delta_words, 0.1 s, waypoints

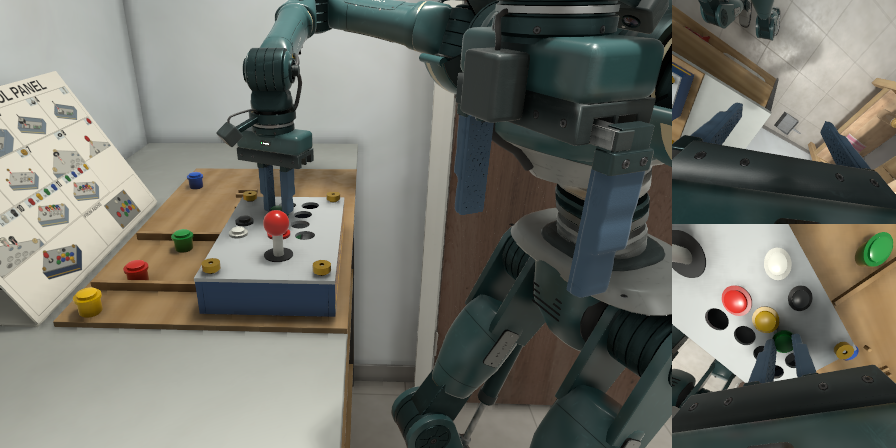R -97 317 763, 0 100 0, -89 0 45, 24. L 119 146 303, 0 100 0, 32 0 -95, 110. Base. Camera 401, -1 42 91, 100 1 0

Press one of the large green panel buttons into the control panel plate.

R down 15 tipaway 0 close 24 L right 0 B500500500
